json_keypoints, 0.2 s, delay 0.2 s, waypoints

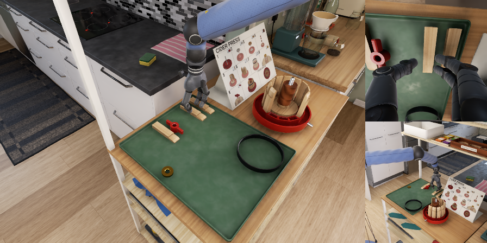R 951 -172 61, 0 0 -100, 25 -97 0, 40, tips 0 -32 177, 15 31 178, -15 30 178. Base. Camera 296 295 736, 61 -38 -69, -53 -85 -1
{"arm": {"points": [950.7, -171.9, 181.3, 943.0, -143.2, 61.2, 958.0, -201.4, 61.4], "thumb": [0.0, -32.1, 176.6], "index": [15.2, 30.5, 178.2], "middle": [-15.2, 30.5, 178.2]}, "base": [0.0, 0.0, 0.000]}

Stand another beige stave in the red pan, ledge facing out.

{"arm": {"points": [950.4, -172.6, 166.8, 942.4, -144.5, 46.6, 957.0, -202.4, 46.9], "thumb": [0.0, -32.3, 176.5], "index": [15.2, 30.8, 178.1], "middle": [-15.2, 30.8, 178.2]}}
